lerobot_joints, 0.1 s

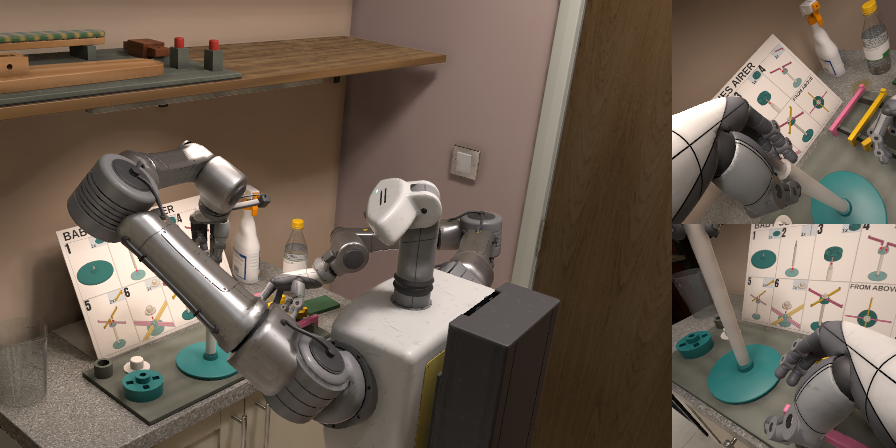R joints 38 84 -42 124 -94 33 -127, 488 -174 95, -10 64 -76, 99 15 0, 44, tips 14 21 134, 26 81 135, 6 81 135, -11 43 71. L joints 123 47 -95 99 -83 55 -127, 556 -50 260, -1 -1 -100, -88 47 0, 19, tips 16 -32 133, 26 -67 135, 7 -68 135, -12 -47 60. Torso joints 637. Base. Camera -482 1005 922, 53 -77 -36, -80 -59 8
{"right_j1.pos": 38.4, "right_j2.pos": 84.2, "right_j3.pos": -42.5, "right_j4.pos": 124.4, "right_j5.pos": -93.7, "right_j6.pos": 33.2, "right_j7.pos": -126.5, "right_grip.pos": 42, "right_thumb_x.pos": 13.7, "right_thumb_y.pos": 20.8, "right_thumb_z.pos": 133.8, "right_index_x.pos": 25.5, "right_index_y.pos": 80.7, "right_index_z.pos": 135.5, "right_middle_x.pos": 6.4, "right_middle_y.pos": 81.2, "right_middle_z.pos": 135.0, "right_ring_x.pos": -10.7, "right_ring_y.pos": 43.3, "right_ring_z.pos": 71.5, "left_j1.pos": 122.6, "left_j2.pos": 47.3, "left_j3.pos": -94.9, "left_j4.pos": 99.2, "left_j5.pos": -83.3, "left_j6.pos": 54.9, "left_j7.pos": -126.6, "left_grip.pos": 19, "left_thumb_x.pos": 15.6, "left_thumb_y.pos": -31.8, "left_thumb_z.pos": 133.2, "left_index_x.pos": 26.3, "left_index_y.pos": -66.7, "left_index_z.pos": 135.3, "left_middle_x.pos": 7.1, "left_middle_y.pos": -67.8, "left_middle_z.pos": 135.2, "left_ring_x.pos": -11.5, "left_ring_y.pos": -46.8, "left_ring_z.pos": 60.2, "t1.pos": 637.0, "forward.pos": 0.0, "left.pos": 0.0, "turn_left.pos": 0.0}

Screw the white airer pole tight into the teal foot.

{"right_j1.pos": 38.6, "right_j2.pos": 84.1, "right_j3.pos": -42.5, "right_j4.pos": 124.3, "right_j5.pos": -93.8, "right_j6.pos": 33.3, "right_j7.pos": -126.4, "right_grip.pos": 42, "right_thumb_x.pos": 13.5, "right_thumb_y.pos": 20.8, "right_thumb_z.pos": 133.8, "right_index_x.pos": 25.5, "right_index_y.pos": 80.7, "right_index_z.pos": 135.5, "right_middle_x.pos": 6.4, "right_middle_y.pos": 81.7, "right_middle_z.pos": 135.4, "right_ring_x.pos": -10.7, "right_ring_y.pos": 43.4, "right_ring_z.pos": 71.7, "left_j1.pos": 130.0, "left_j2.pos": 40.8, "left_j3.pos": -100.2, "left_j4.pos": 97.5, "left_j5.pos": -85.4, "left_j6.pos": 65.7, "left_j7.pos": -99.4, "left_grip.pos": 29, "left_thumb_x.pos": 15.1, "left_thumb_y.pos": -28.1, "left_thumb_z.pos": 133.2, "left_index_x.pos": 25.3, "left_index_y.pos": -74.4, "left_index_z.pos": 134.9, "left_middle_x.pos": 7.1, "left_middle_y.pos": -74.8, "left_middle_z.pos": 134.7, "left_ring_x.pos": -11.0, "left_ring_y.pos": -44.8, "left_ring_z.pos": 64.7, "t1.pos": 636.5, "forward.pos": -0.1, "left.pos": -0.1, "turn_left.pos": 0.0}
